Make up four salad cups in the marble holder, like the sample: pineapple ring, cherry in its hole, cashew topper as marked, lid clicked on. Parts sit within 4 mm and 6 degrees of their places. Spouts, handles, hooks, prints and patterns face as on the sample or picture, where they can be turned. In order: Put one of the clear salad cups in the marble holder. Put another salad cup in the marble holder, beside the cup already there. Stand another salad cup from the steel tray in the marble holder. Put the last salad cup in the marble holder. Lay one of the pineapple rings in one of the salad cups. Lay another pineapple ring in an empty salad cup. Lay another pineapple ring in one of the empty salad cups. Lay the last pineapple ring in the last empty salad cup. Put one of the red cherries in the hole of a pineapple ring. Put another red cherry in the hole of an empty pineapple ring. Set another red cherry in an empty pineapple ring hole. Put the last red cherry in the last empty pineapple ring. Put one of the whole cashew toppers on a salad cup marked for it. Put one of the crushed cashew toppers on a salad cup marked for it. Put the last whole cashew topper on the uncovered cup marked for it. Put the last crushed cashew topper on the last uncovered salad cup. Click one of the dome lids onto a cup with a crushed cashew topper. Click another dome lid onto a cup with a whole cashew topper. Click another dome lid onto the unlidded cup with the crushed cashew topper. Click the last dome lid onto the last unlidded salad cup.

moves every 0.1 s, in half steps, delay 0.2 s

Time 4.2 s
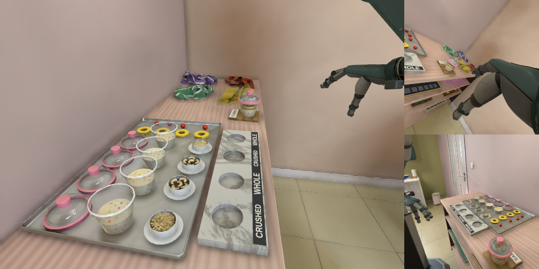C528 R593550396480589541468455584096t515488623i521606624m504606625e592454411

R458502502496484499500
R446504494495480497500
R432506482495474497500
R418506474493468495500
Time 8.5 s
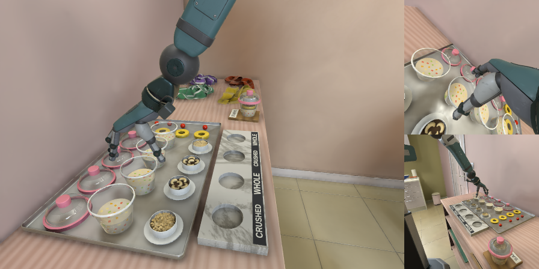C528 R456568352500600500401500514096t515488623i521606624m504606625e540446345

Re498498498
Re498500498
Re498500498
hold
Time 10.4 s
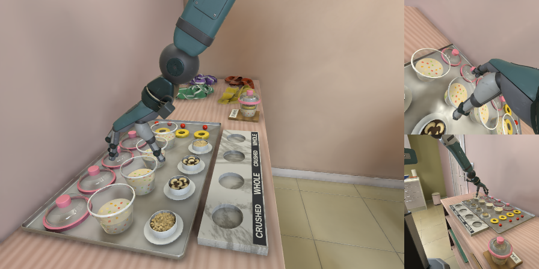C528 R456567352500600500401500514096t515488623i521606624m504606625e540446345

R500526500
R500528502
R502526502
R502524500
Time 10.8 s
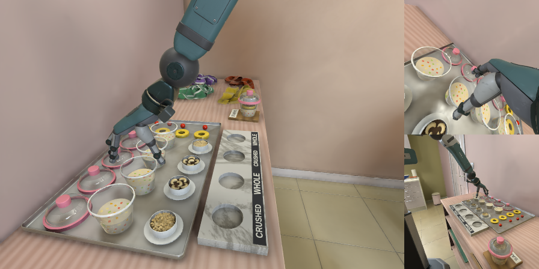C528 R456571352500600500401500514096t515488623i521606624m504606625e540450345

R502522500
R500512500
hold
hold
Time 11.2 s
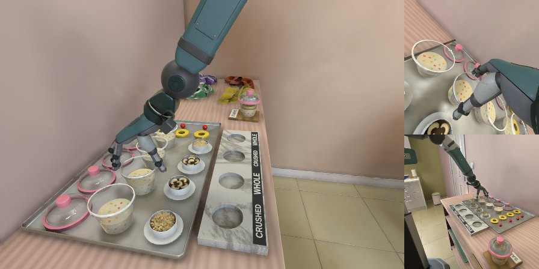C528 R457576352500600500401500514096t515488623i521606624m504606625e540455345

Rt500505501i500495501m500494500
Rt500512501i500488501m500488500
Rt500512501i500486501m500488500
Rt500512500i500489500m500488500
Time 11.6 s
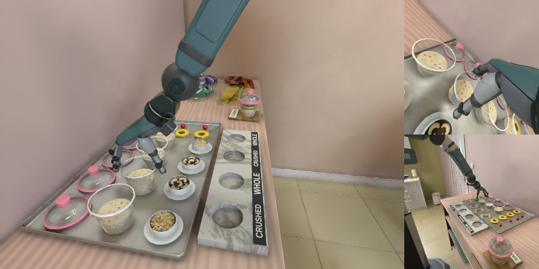C528 R456576352500600500401500514091t515494624i521599626m504600625e540455345

Rt500502501i500501500m500502500
Rt500507502i500500501m500503500
Rt500511502i500496501m500501500
Rt500509501m500498500
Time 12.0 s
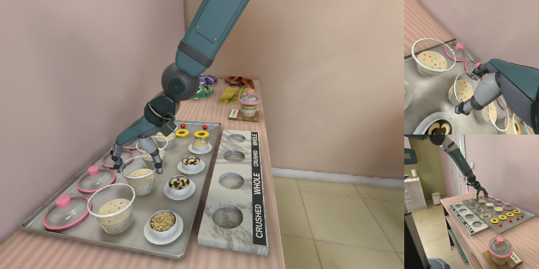C528 R456576352500600500401500514084t515498625i521596625m504597625e540455345

Ri499492501m500496500
R500490500t501508501
R500478500
R500462500t501509501
R502452500
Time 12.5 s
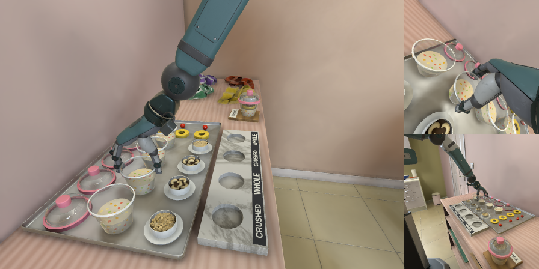C528 R456575352500600500401500514082t515499625i521596626m504596625e540452345

R500440500
R500436500
R500448500
R502464500
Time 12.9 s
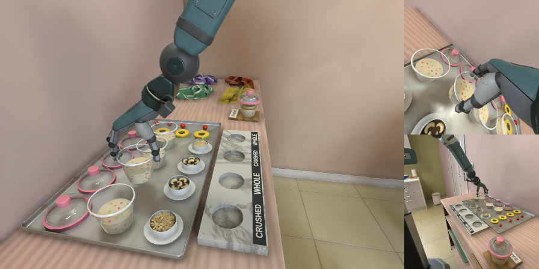C528 R456564352499600500401499514082t515499625i521595626m504596625e540440345

R500482500
R500494500
hold
hold
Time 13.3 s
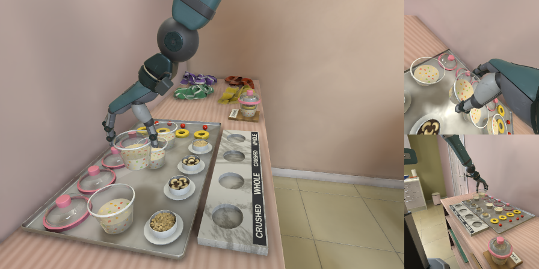C528 R456557352500600500401500514082t515499625i521595626m504596625e540436345

R515494493500498500500
R533490482
R557492469500496500500
R576496460500494500500
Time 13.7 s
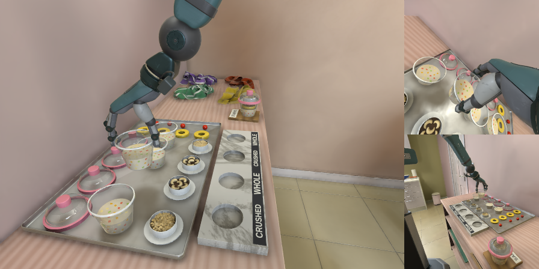C528 R460556351500600500401500513082t515499625i521595626m504596625e541432344

R587498454500492498500
R589498451500492498500
R590500449500492500500t499509501i500493501
R590500449500492500500
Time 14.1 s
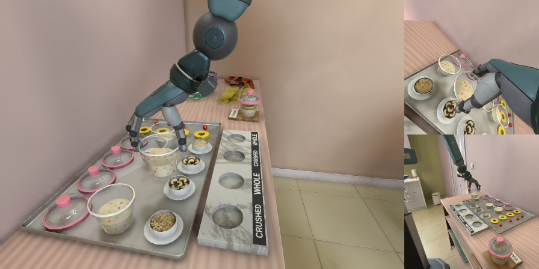C528 R478556341500600500400500508082t515499625i521595626m504596625e542422340

R588502449500490498500
R587504452500490498500
R576510458500492498500
R559520467500492498500
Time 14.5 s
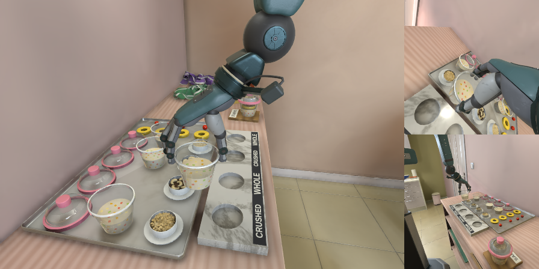C528 R497556330499600500400499500082t514499625i521595626m504596625e544417334

R540536476
R525548483500496500500
R513552492
R504550497t501509501
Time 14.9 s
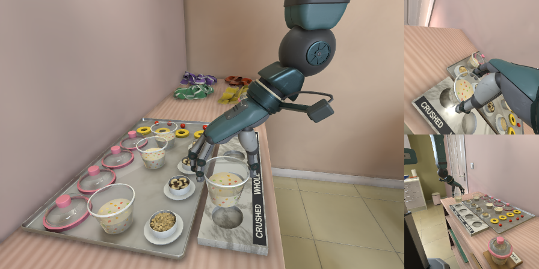C528 R507563325500600500400500496082t514499625i521595626m504596625e542423330

R500540500
R500528500
R500520500
R502518500
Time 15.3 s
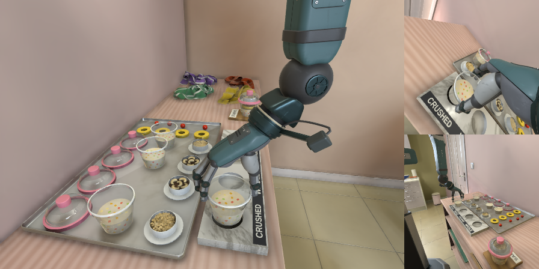C528 R507573325500600500400500496082t515499625i521595626m504596625e540432330

R500510500
hold
R502500500
hold
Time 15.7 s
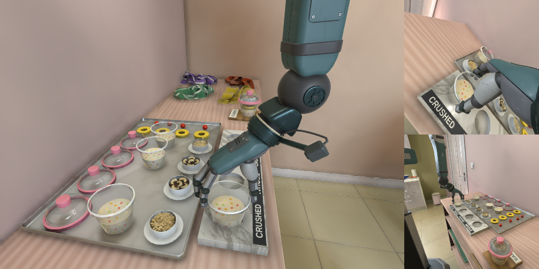C528 R507575325500600500400500496082t515499625i521595626m504596625e540434330

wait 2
Rt501504500i499496500m500499500
Rt499500500i500499500m500499500
Rt500498500i500502500m500502500
Rt500496500i500505500m500505500
Rt500495500i500503501m500507500
Ri500504500
hold
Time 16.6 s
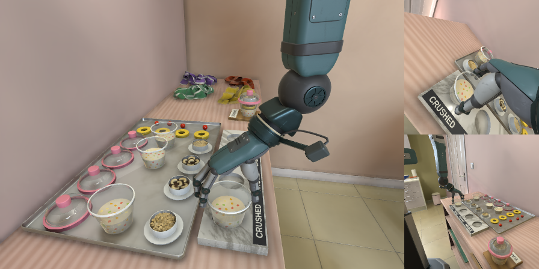C528 R507575325500600500400500496092t515494625i521600626m504600626e540434330

Rt501499500
R500490500
R500474500
R494460501
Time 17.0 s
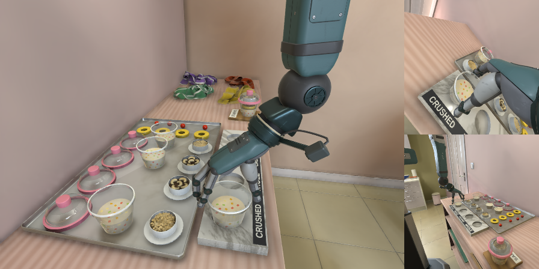C528 R507574325500600500400500496096t515491624i521602625m504603625e540434330

R482454501
R457460500t500497499i500504499m500503500
R429476501500502500500
R409488502t500497499
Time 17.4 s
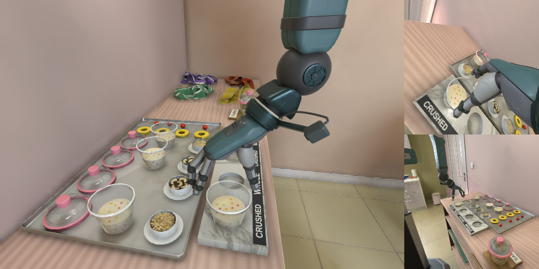C528 R503566325500600500400500496096t515491624i521603625m504604625e541425330

R401496502
R398500500
R399502502500502500500
R399500502
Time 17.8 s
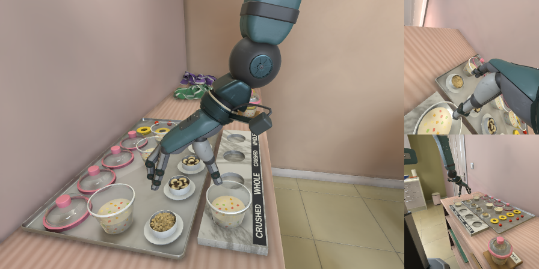C528 R481564325500600500400500497096t515488623i521604625m504606625e541429331

R399500502
R407504503
R417506501
R437508501
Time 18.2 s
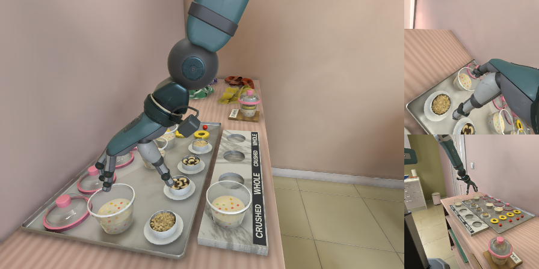C528 R459565325501600500400501497096t515488623i521604625m504606625e539441331

R464510503
R484508501
R494506501
hold
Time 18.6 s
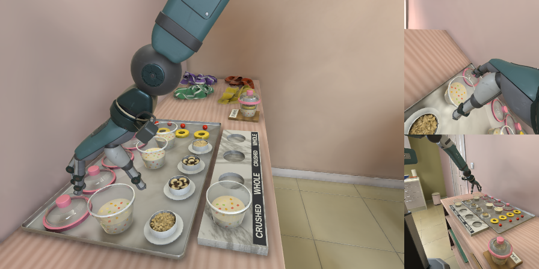C528 R450567326501600500400501497096t515488623i521604625m504606625e539450331

hold
hold
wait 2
Re500498500
R500498500e498498498
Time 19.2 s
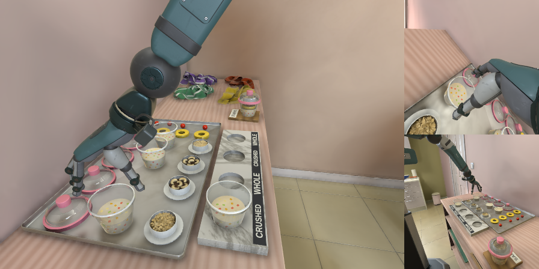C528 R450567326500600500400500497096t515488623i521604625m504606625e539451331

Re498496500
Re498496498
Re498498498
Re498498498
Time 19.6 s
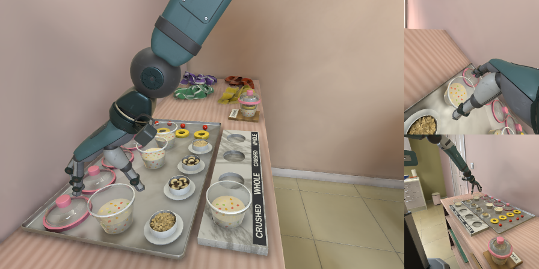C528 R450567326500600500400500497096t515488623i521604625m504606625e539451331

Re500498498
hold
hold
hold
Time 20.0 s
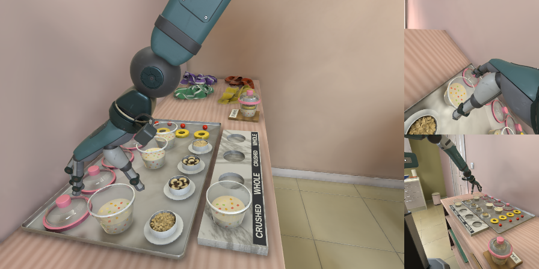C528 R450567326500600500400500497096t515488623i521604625m504606625e539450331

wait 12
R500502500
R500512500
R502524500
R502528500
R500528500
R500524500
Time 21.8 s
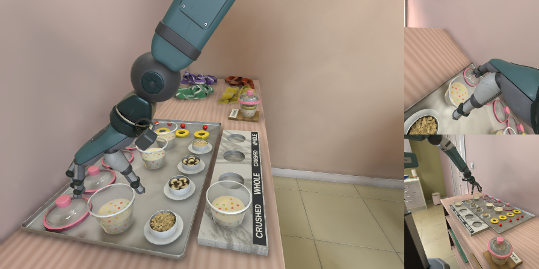C528 R450571326500600500400500497096t515488623i521604625m504606625e539455331

R502520500
R502512500
hold
hold
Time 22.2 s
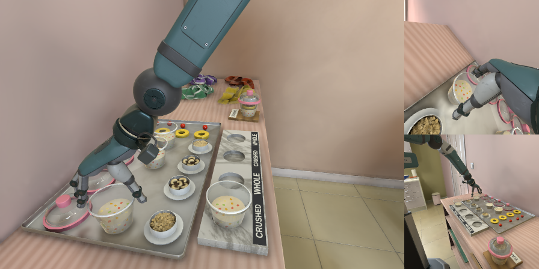C528 R450576325500600500400500497096t515488623i521604625m504606625e540460331

Rt500510502i500495501m500495500
Rt500516502i500488501m500488500
Rt500514501i500490500m500488500
Rt500499500i500506498m500488500
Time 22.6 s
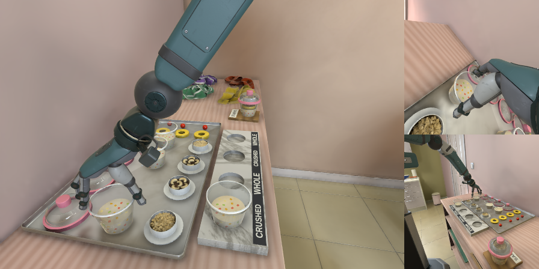C528 R450576325500600500400500497087t515496625i521598627m504600625e540460331

Rt500501500i500504500m500502500
Rt500506501i500499501m501502500
Rt500513502i500492502
Rt500509501m500498500
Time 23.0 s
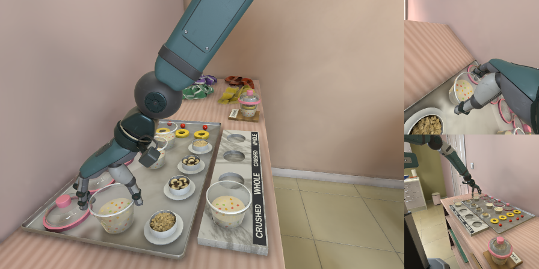C528 R450576325500600500400500497084t516499625i521599626m504596626e540460331

Rm500495500
R500492500i499494501
R500482500m500496500
R500472500t500509501
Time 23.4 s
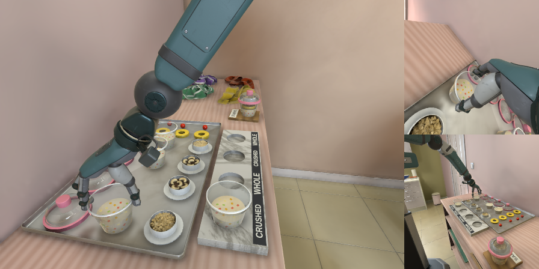C528 R450576325500600500400500497081t515500625i521597626m504596626e540459331

R500466502
R500466502
R502474500
R502486500
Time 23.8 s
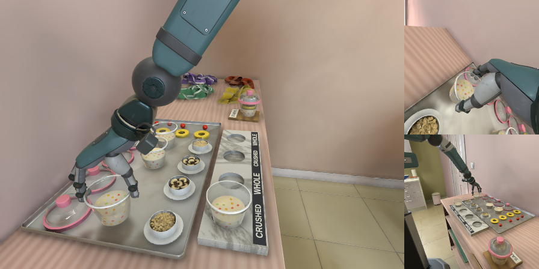C528 R450569326500600500400500497081t515500625i521597626m504596626e539452331

R500494500
hold
hold
R502480500
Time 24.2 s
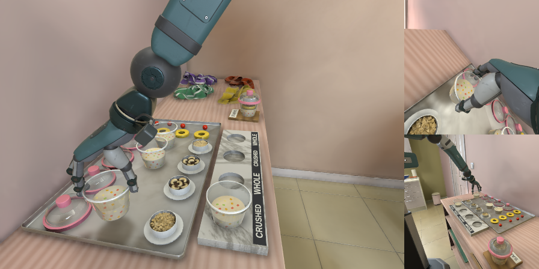C528 R450567325500600500400500497081t515500625i521597626m504596626e539450331

R507462503
R529456513500502500500
R555458522500504500500
R577468533500506500500
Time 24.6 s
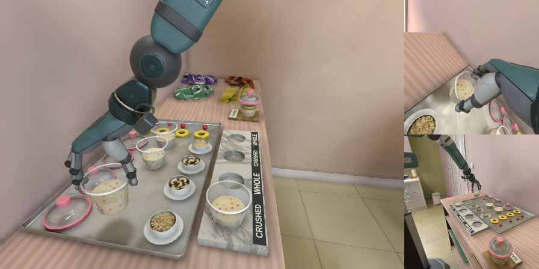C528 R452561327500600500400500498081t515500625i521597626m504596626e539442332

R590480538500508500500
R595488540500508498500
R597490541500508498500
R597490541500508498500
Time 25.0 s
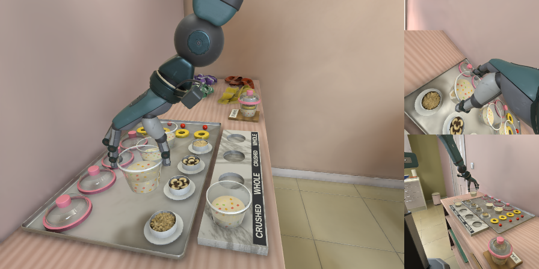C528 R471556334499600500400499503081t515500625i521597626m504596626e542426336

R597490543500508498500
R597490541500510498500
R595490542500510498500
R591494540500510500500
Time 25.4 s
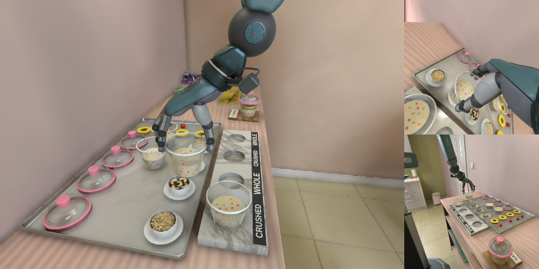C528 R492554343500600500401500511081t515500625i521597626m504596626e546417341

R584502537500512500500
R567516531500510498500
R547530522500506498500
R525546514
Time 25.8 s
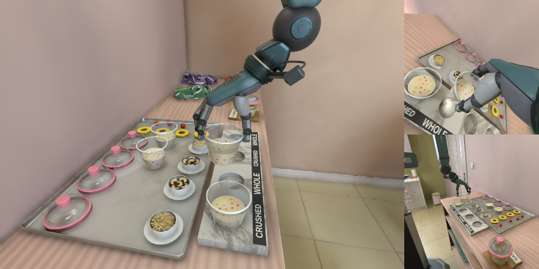C528 R510554350499600500402499519081t515500625i521597626m504596626e548414347

R507558505
R500560502
R500554502500500500500
R500542502
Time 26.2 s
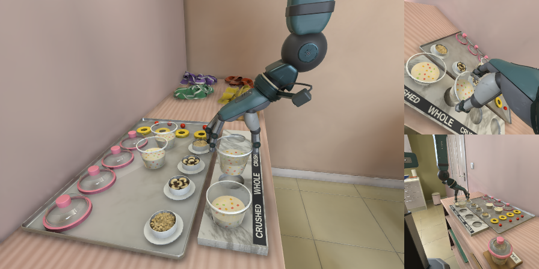C528 R513566352500600500402500520081t515500625i521597626m504596626e544425349

R500528500
R500522500
R500518500
R500510502
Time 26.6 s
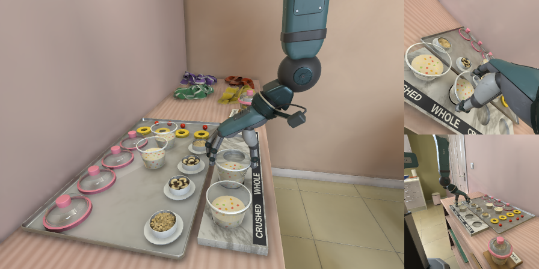C528 R513574352500600500402500520081t515500625i521597626m504596626e542433350

hold
R502500500
hold
Rt500506500i500497500m500498500
Rt500502500i500499500m500499500
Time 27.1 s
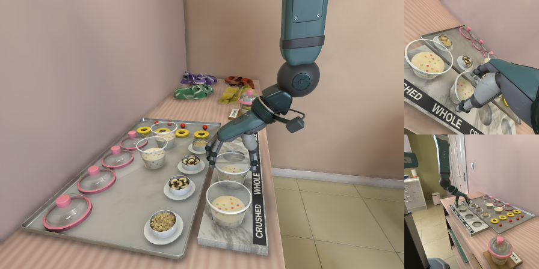C528 R513575352500600500402500520081t515500625i521597626m504596626e542434350

Rt500499500i500501500m500501500
Rt500497500i500502500m500503500
Rt500495500i500504499m500505500
hold
Rt500496500i500502500m500505500
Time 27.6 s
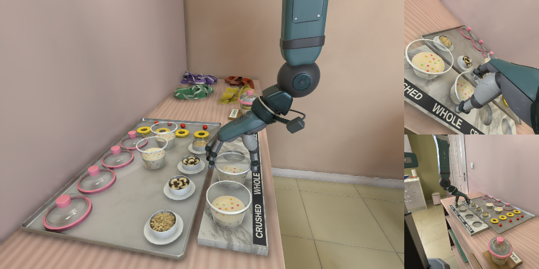C528 R513575352500600500402500520088t515496625i521600626m504599626e542434350

Rt500497499i500501500
Rt500497499
Ri500501500
R500498500i500502499
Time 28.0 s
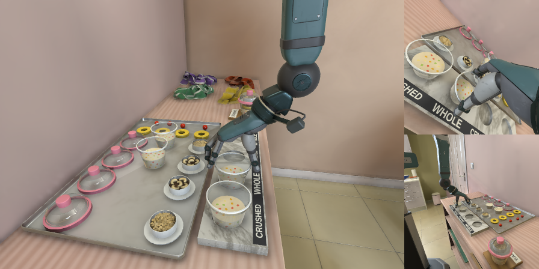C528 R513575352500600500402500520096t515491624i521601626m504604626e542434350

R500482500
R498462502
R489442506t500499500
R476430513500502500500t500497499i500503499m500503499
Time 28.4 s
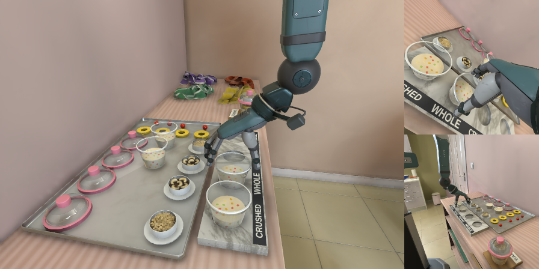C528 R513571352500600500402500520096t515491624i521603625m504604626e543430350

R455428522500504500500
R439432532500504500500m500502500
R429434535500504500500
R427436536500504500500
